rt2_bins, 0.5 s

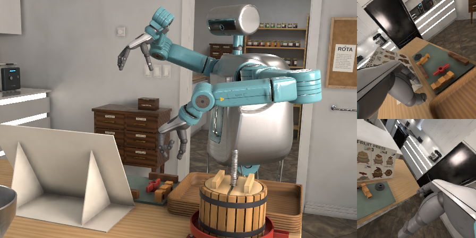R 457 -4 423, 0 0 -100, 100 0 0, 96, tips 15 -12 123, 21 106 124, 4 106 125. L 360 403 179, -6 -12 -99, -90 45 0, 18, tips 16 -24 124, 15 -69 125, 6 -43 73. Base. Camera 518 1595 506, -14 -97 -18, -99 14 3

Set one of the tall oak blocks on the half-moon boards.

0 128 128 128 128 128 128 0 128 128 128 128 128 128 128 128 128 142 82 73 123 131 128 197 128 128 128 128 128 128 128 128 128 128 128 128
